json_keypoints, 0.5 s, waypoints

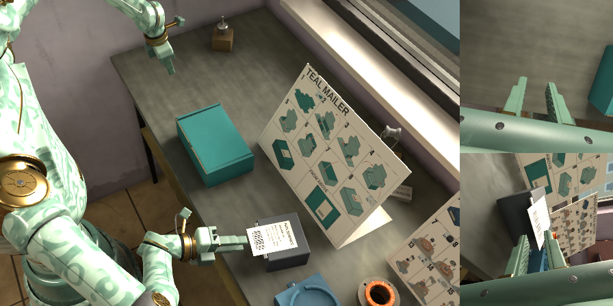R 453 -347 86, 93 -22 -28, 27 -8 96, 24. L 508 283 134, 18 1 -98, 0 -100 -1, 30. Base. Camera 215 -784 1116, 26 55 -80, 90 -43 0
{"right": {"points": [341.0, -320.6, 119.9, 447.1, -344.7, 64.9, 459.0, -348.3, 106.9]}, "left": {"points": [486.5, 281.1, 252.1, 508.2, 257.9, 133.7, 508.3, 307.5, 134.4]}, "base": [0.0, 0.0, 0.000]}

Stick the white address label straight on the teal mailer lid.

{"right": {"points": [363.8, -325.8, 112.9, 471.4, -350.5, 61.1, 482.1, -353.8, 103.7]}, "left": {"points": [486.4, 281.1, 252.1, 508.1, 257.8, 133.8, 508.2, 307.5, 134.5]}, "base": [0.1, -0.1, 0.000]}
